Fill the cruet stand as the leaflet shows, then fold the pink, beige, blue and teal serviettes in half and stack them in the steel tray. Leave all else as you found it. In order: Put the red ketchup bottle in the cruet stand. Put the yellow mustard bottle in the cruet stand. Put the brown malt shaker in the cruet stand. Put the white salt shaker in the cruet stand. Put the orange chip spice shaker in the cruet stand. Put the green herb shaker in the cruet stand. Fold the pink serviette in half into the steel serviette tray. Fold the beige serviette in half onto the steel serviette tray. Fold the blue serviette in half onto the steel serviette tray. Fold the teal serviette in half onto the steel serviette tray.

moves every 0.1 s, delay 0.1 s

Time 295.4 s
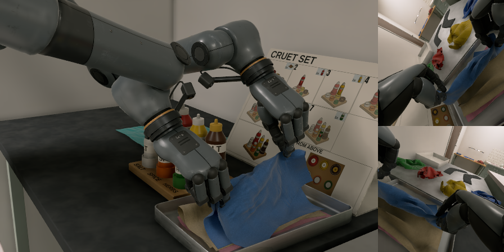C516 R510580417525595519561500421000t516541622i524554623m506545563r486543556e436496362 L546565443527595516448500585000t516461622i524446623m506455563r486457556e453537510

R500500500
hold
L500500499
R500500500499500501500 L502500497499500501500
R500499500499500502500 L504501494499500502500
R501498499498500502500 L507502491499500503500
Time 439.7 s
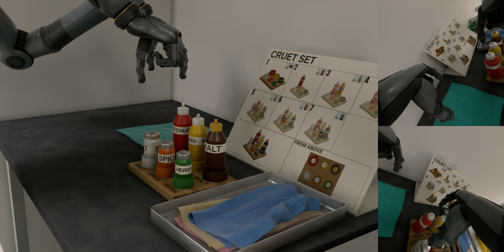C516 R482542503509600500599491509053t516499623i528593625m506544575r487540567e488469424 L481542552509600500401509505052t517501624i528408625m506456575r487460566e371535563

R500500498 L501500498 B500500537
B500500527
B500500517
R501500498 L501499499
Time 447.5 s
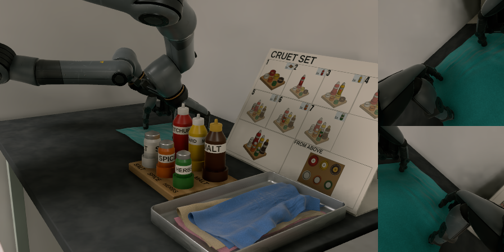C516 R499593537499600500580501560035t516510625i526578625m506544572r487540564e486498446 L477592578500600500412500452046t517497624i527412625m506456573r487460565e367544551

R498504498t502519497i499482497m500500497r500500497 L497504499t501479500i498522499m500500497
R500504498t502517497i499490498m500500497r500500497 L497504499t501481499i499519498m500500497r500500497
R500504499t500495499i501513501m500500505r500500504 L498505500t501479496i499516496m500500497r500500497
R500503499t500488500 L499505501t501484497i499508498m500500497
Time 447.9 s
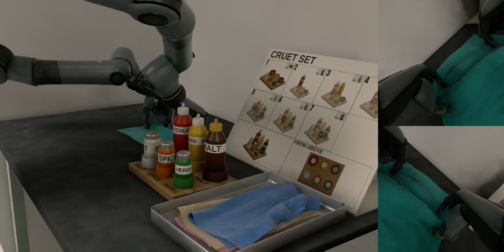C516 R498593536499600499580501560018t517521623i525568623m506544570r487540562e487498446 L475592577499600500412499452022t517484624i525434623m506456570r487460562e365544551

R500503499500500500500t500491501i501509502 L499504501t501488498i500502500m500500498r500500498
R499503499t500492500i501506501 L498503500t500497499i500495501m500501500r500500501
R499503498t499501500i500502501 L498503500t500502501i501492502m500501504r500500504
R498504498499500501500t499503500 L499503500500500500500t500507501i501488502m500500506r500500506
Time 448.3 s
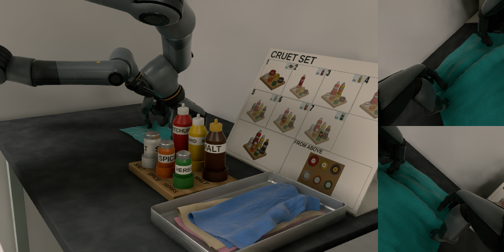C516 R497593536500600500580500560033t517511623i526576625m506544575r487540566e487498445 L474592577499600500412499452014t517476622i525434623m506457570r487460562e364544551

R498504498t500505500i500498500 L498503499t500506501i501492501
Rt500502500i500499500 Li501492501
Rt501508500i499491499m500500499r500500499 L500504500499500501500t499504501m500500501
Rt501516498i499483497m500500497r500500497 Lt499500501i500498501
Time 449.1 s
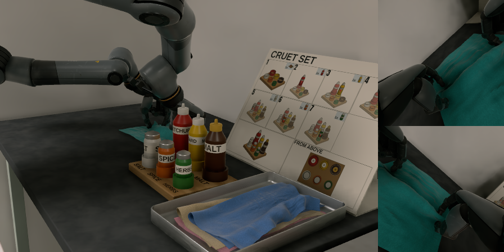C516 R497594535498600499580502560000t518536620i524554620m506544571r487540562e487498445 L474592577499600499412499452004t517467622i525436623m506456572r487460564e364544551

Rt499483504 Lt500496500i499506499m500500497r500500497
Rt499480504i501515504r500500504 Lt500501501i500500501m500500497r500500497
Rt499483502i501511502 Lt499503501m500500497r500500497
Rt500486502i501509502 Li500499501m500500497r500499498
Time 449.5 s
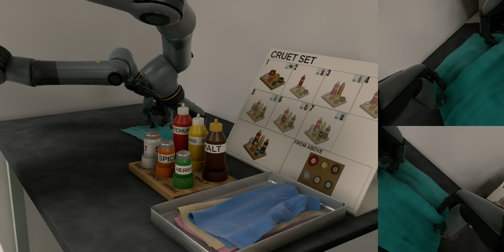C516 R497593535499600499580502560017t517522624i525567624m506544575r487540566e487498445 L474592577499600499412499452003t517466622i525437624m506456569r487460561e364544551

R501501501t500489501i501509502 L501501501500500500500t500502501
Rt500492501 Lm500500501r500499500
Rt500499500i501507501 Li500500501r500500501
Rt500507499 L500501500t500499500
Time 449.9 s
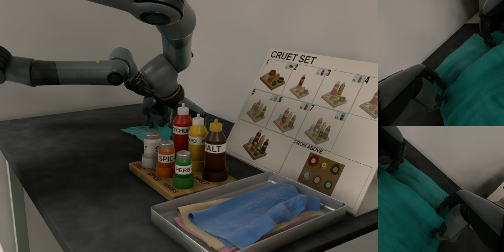C516 R497593535499600499580502560029t517512625i526570625m506544575r487540566e487497445 L474592577499600499412499452004t517468623i525438624m506456568r487459560e364544551

Rt500509499 Li500501500r500500501
Lt499503501i500498501m500500503r500501504
Lt500509501i501492501m500500506r500500506
Rt500502500 Lt500510501i501488501r500501505
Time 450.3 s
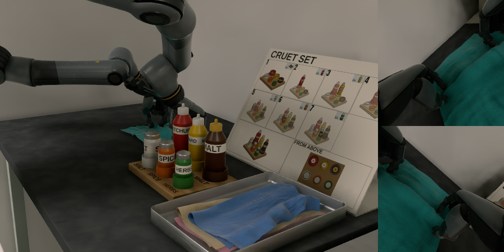C516 R497593535499600499580502560021t517521624i526571625m506544575r487540566e487497445 L474592577499600499412499452009t517472624i525436625m506456573r487460565e364544551

Lt500509500i501487500
Lt500506500i501489500r500500501
Lt500504500i501492500
Lt500503500
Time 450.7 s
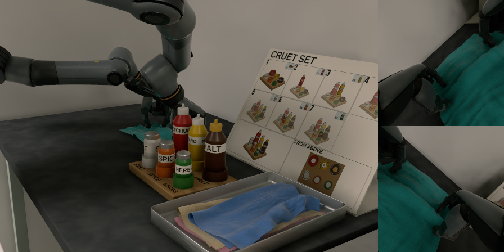C516 R497593535499600499580502560020t517522624i526571625m506544575r487540566e487497445 L474592577499600499412499452020t517478624i526426624m506456575r487460567e364544551

hold
Li500498501
Li500499501
Li500500501
Ri500504501 Lt500499500
Li500501500
Lt500498500i500501500
Li500502500
R501501500
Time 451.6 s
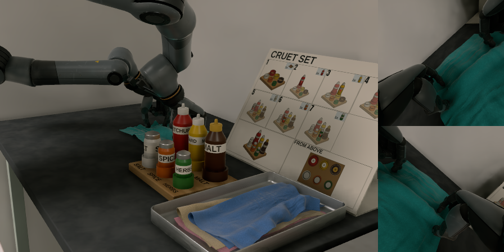C516 R497593535499600499580501560019t517522624i526571625m506544575r487540566e487497445 L474592577500600499412499452021t517479624i526427625m506456575r487460567e364544551

R500498500 L500499500i500502500
R502495501t500498500i501507501 L501496501t500502500i500500499
R506494504i500503500 L503495502i500499500
R509496506t500498500i500499499 L504496502t500502500
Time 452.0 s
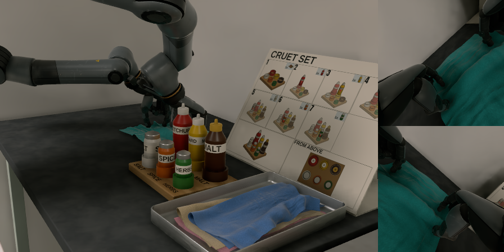C516 R498591536499600499580502560024t517521624i526577626m506544575r487540566e487496445 L475591578499600499412499452021t517480624i526427625m506456575r487460567e364544551

R506499504i500497499 L503499501
R502500502i500497499
hold
hold
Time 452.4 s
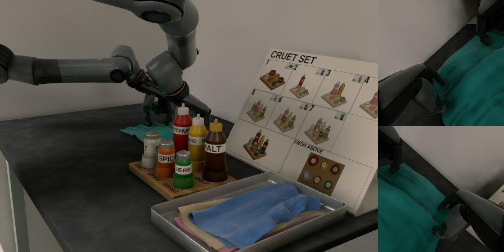C516 R500591537499600499580502560023t517520624i526573625m506544575r487540566e487497446 L475590578499600499412499452023t517480624i526426625m506456575r487460567e365544551

hold
R500501499
R500505500 L500503500
R500508500 L500507500
R499507500 L500507500
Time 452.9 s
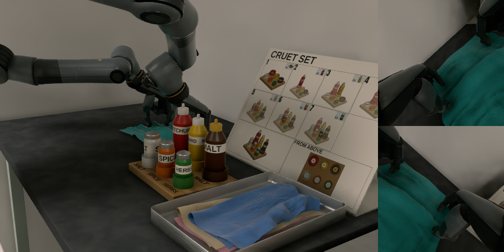C516 R500593537499600499580502560022t517520624i526573625m506544575r487540566e486498446 L476592578499600499412499452022t517480624i526427625m506456575r487460567e365544551

R500504500 L500504500
hold
R500504500499500501500
L500504500500500501500
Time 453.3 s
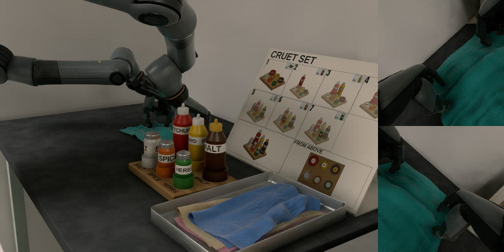C516 R500593537499600499580502560023t517520624i526573624m506544575r487540566e486498447 L475592578500600499412500452022t517480624i526427625m506456575r487460567e365544551

hold
Ri500501501
hold
Rt500503500i500499501 Lt500497500i500503500
Rt500505500i500495500 Lt500495500i500505500
Rt500506500 Lt500495500
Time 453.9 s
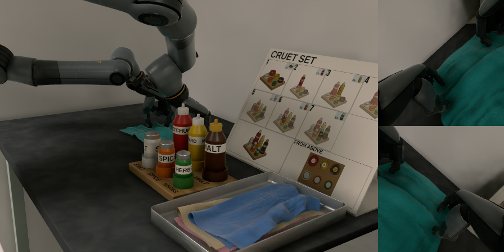C516 R500593538499600499580501559020t517522624i526572625m506544575r487540566e486498447 L476592578500600500412500452020t517479624i526427625m506456575r487460567e365544551

Rt500505500i499494500 Lt500495500i499506500
Rt500505500i499494500 Lt500496500i499507500
Rt500505500i500499500 Lt500496500i500502499
Rt500504500 Lt500496500i500502499
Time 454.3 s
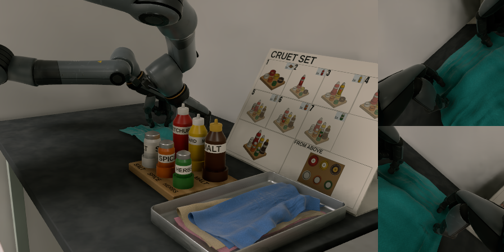C516 R500593538499600500580501559013t517528624i526570626m506544575r487540566e486498447 L476592578500600500412500452014t517473624i526429626m506456575r487460567e365544551

Rt500505500 Lt500496500
Rt500505500 Lt500496500i500502500
Rt500505500 Lt500495500
Rt500505500 Lt500495500i500502500
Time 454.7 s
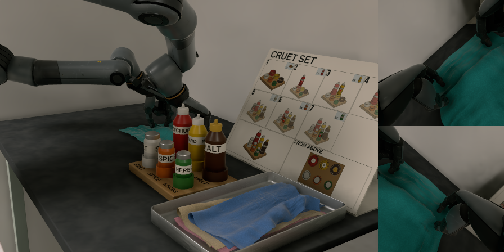C516 R500593538499600499580501559007t517534624i526571625m506544575r487540566e486498447 L476592578500600500412500452011t517470624i526428625m506456575r487460567e365544551

Rt500505500 Lt500494500
Rt500505500 Lt500494499
Rt500505500 Lt500493499
Rt500505500 L500505501t501493498i500508499
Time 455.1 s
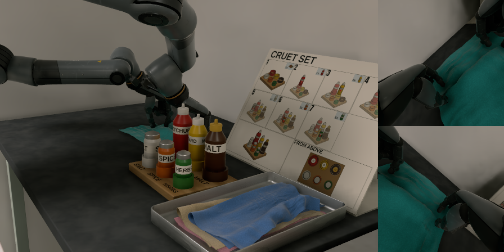C516 R500593538499600499580501559002t517539624i526572625m506544575r487540566e486498447 L476592578500600500412500452007t517466624i526429625m506456575r487460567e365544551

Rt500505500 Lt502488496i499515496m500500497r500500497
Rt500506499 Lt502482493i498522493
Rt501509497i499490498m500500499r500500499 Lt502484493i499520493m500500497r500500497
Rt502516493i499481495m500500497r500500497 Lm500500497r500500497
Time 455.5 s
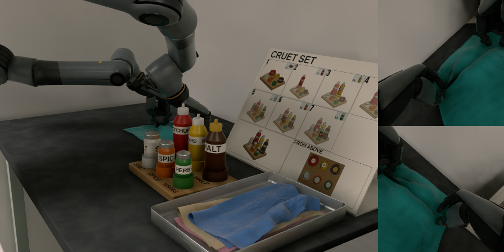C516 R500593538499600499580501559000t517545623i526571625m506544575r487540566e486498447 L476592578500600500412500452000t518455620i525441622m506456572r487460564e365544551

Rt502518491i498476492 Lt501490496m500500497r500500497
Rm500500497r500500497 Lm500500497r500500497
Rt502510495i499487495m500500497r500500497 Li499512496m500500497r500500497
Rm500500497 Lt502489496m500500497
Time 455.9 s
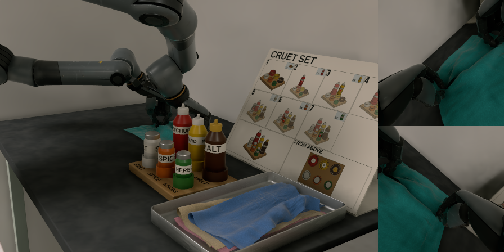C516 R500594538498600499580502559000t516554619i525560623m506545571r487540562e486498447 L476592578500600499412499452000t517454620i525441622m506456568r487460560e365544551

Rm500500497r500500497 Lm500500497r500499497
Rm500500497 Li499513495m500500497
Rm500500497r500501497 Lt502488495
Rm500500497 Lm500499498r500499499
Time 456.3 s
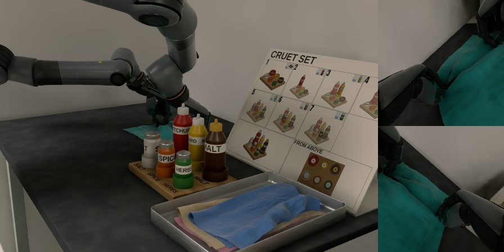C516 R500593538498600499580502560000t516553620i525560623m506545569r487541559e486498447 L476592578500600499412499452000t517454621i525441623m506456564r487459557e365544551

Rm500500497r500501498 L499503500
R499503499m500500497r500501498 Lr500499499
Rm500500497
Rr500501499
hold
Rm500499498
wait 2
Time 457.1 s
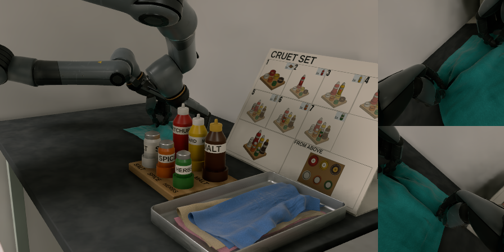C516 R500594537498600499580502560000t516554619i525560623m506546565r486543556e486498447 L476592578500600500412500452000t517454621i525441623m506455563r486457556e365544551

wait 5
R499501499 L499502500
R499500499 L499500501
R500497500 L499498501
R500495500 L500496500i499514495
R500493500 L500493500
R500492500 L500491500
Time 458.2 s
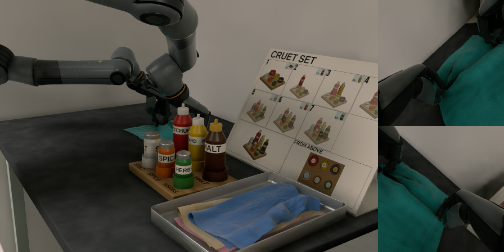C516 R500592537498600498580503560000t516553620i525559623m506546565r486543556e487497446 L475591578499600499412499452000t517454621i525441623m506455563r486457556e365544551

R500491500 L500491500t502487495
R499491500t501493504i500502502m500498510r500498511 L500491500i499514494
R500491500 L500491500
R500492500i500501502m500499509 L500492500t503487494
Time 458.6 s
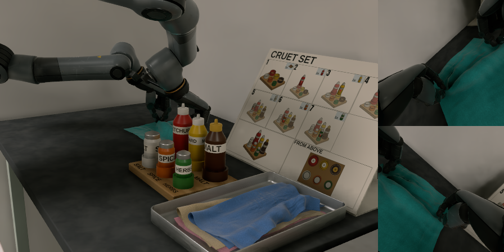C516 R500588537498600498580503560000t516550622i525560624m506544569r487541562e488495445 L475587578499600500412499452000t516454621i525442623m506455563r486457556e365543552

R500495500t501494501i500497501
Ri499496500
Ri499494500 L500500500
Ri500494500
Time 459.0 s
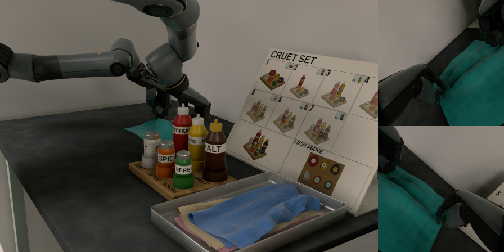C516 R500587537498600498580502560000t517543624i524558625m506544575r487541567e488494445 L475586578499600499412499452000t517454621i525442623m506455563r486457556e365543552

R500500500t500498500
R500499500t500491500i501504500
R501497501t500494500i500503500
R502497501t500495500i500503500
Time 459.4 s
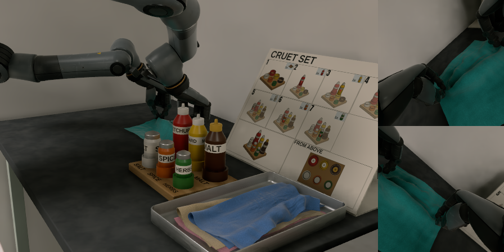C516 R500586538498600498580503560000t517536624i524557625m506544575r487541567e488494445 L475586578499600499412499452000t517454621i525442623m506455563r486457556e365543552

R502498501t500496500i501504500
R501499501t500495500
R501500501t500491500i501509500
Rt500490500i501510500
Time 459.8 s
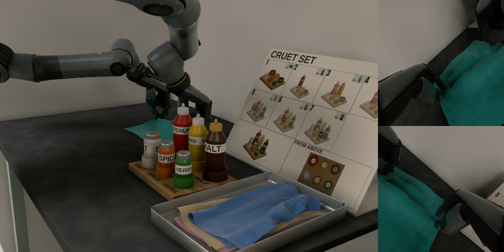C516 R501586538498600498580503560004t517532624i525561625m506544575r487541567e488494445 L475586578499600499412499452000t517454621i525442623m506455563r486457556e365543552

hold
hold
hold
hold
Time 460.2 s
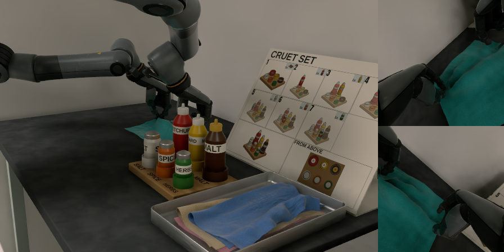C516 R501586538498600498580503560017t517523624i526570625m506544575r487541567e488494445 L475586578499600499412499452000t517454621i525442623m506455563r486457556e365543552

Rt500501500i500498500
Rt500495500i500504500
Rt500493500i501506500
hold
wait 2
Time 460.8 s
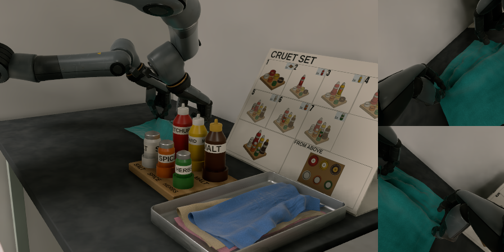C516 R501586538498600498580503560026t517517624i526575625m506544575r487541567e488494445 L475586578499600499412499452000t517454621i525442623m506455563r486457556e365543552

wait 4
R502502501t500498500i500502500
R505505503t500499500
R505508503501500499500t500495500i501506500
R503509502t500495500
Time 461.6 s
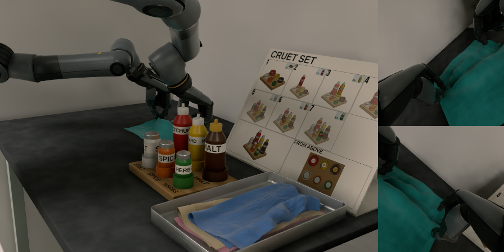C516 R502587539498600498580502559029t517516624i526577625m506544575r487541567e487495446 L475586578499600499412499452000t517454621i525442623m506455563r486457556e365543552

R501510501
R500510500
R500509500
R499507500
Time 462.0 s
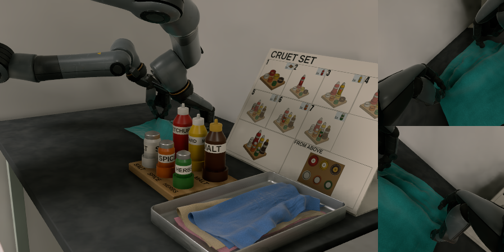C516 R503592539499600499580501560035t517511624i527582625m506544575r487541567e486497448 L475586578499600499412499452000t517454621i525442623m506455563r486457556e365543552

R500505500
R500503500
hold
hold
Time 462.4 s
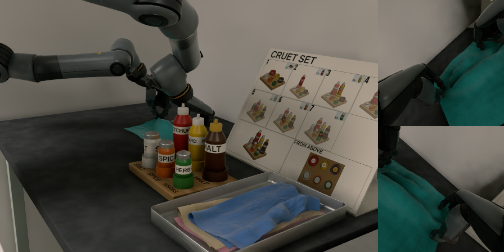C516 R503593539499600500580501560035t517511624i527581625m506544575r487541567e486498448 L475586578499600500412499452000t517454621i525442623m506455563r486457556e365543552

R500502500499500501500t500504500i500497500
Rt500506500i499495500
R500502499499500501500
R499502498t500504500
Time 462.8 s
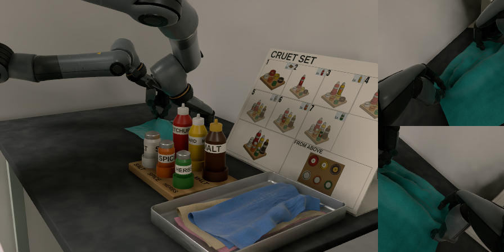C516 R503593540499600499580501560031t517515624i527580625m506544575r487541567e486498448 L475586578499600499412499452000t517454621i525442623m506455563r486457556e365543552

R498502498t500503500i499495500
Rt500503500
R498502498t500504500i500500499
Rt500504500
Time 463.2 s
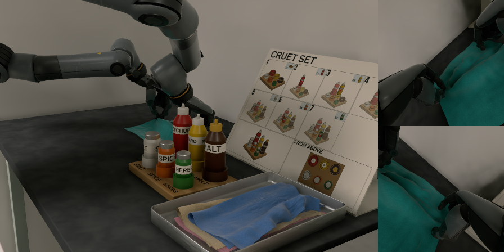C516 R503593539499600499580502560027t517519624i527580625m506544575r487541567e486498448 L475586578499600499412499452000t517454621i525442623m506455563r486457556e365543552

R498502498t500504500
R498502498t500504500
Rt500504500i500500501
R499502499t500504500
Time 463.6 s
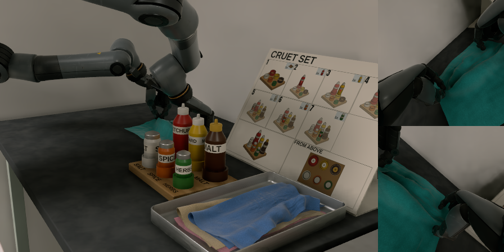C516 R502593539498600499580502560025t517522624i527583624m506544575r487541567e486498448 L475586578499600499412499452000t517454621i525442623m506455563r486457556e365543552

R499502499500500500500t500504499i500499500
Rt500504500i500500499
R500503500
R500503500500500500500
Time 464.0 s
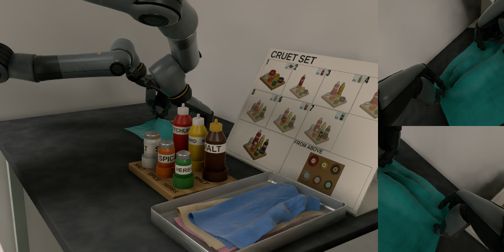C516 R502593539499600500580501559021t517526624i527583624m506544575r487541567e486498447 L475586578499600499412499452000t517454621i525442623m506455563r486457556e365543552

R500503499500500499500t500503500i500500501
Rt500504500
hold
Rt500505500
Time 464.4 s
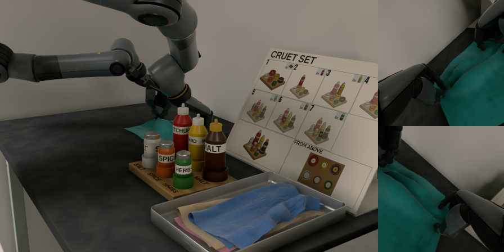C516 R502593539499600500580501559019t516528624i527583625m506544575r487541567e486498448 L475586578499600500412499452000t517454621i525442623m506455563r486457556e365543552

hold
Rt500502499
Rt501507498i500495500m500500499r500500499
Rt501512497i499489499m500500497r500500497
Rt502516495i499486498
R500503499t501511497m500500497r500500497
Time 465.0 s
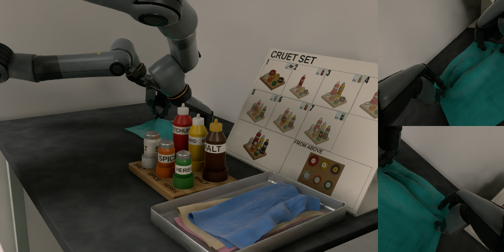C516 R502593539500600500580500559003t518541621i526576624m506544572r487541564e486498448 L475586578499600499412499452000t517454621i525442623m506455563r486457556e365543552

Rt501507498i499489498m500500497r500500497
Rt500504499i499492499m500500497r500500497
Rt500504499i499493499m500500497r500500497
Rt500504499i499494499m500500497r500500497
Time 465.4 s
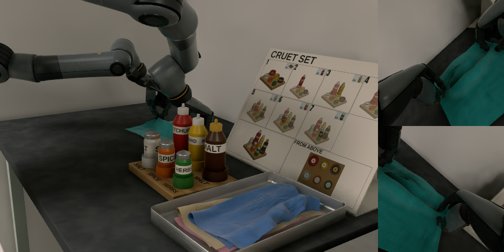C516 R502593539500600500580500559000t518545620i526570623m506544569r487541561e486498448 L475586578499600499412499452000t517454621i525442623m506455563r486457556e365543552

Ri499494499m500500497
Rt500503500m500500497r500501497
Rt500503500i499494499m500500497
Rt500503500
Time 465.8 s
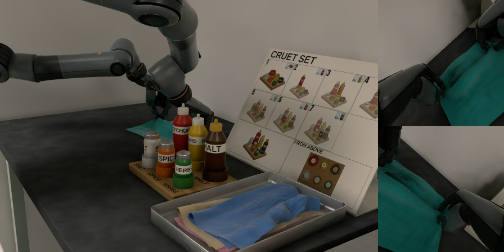C516 R502593539500600500580500559000t518548620i525567623m506544565r487542558e486498448 L475586578499600499412499452000t517454621i525442623m506455563r486457556e365543552

Rt501504499i500494499m500501498r500501499
hold
Ri500494499
Rt500503499
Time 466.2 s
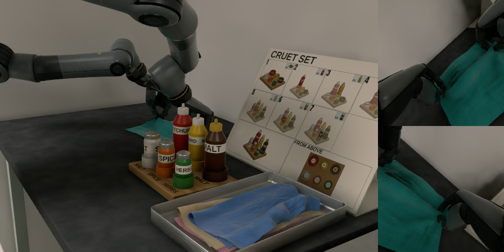C516 R502593539500600500580500559000t518549620i525566623m506545563r486543557e486498448 L475586578499600499412499452000t517454621i525442623m506455563r486457556e365543552

Rt500504499
hold
Rt501504499i500493499
Rt501504499
hold
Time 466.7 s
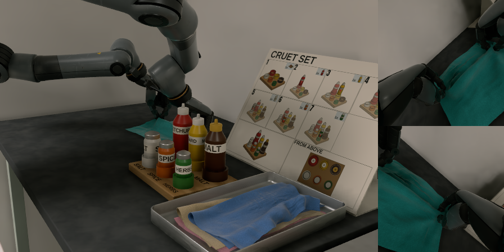C516 R502593539500600500580500559000t517550621i525566624m506545563r486543557e486498448 L475586578499600499412499452000t517454621i525442623m506455563r486457556e365543552

Rt501507498i499491498
Rt501509497i499489497
R499501499t502510496i499488496
R499500499t502510496i499487496
hold
R499498500
R499497500
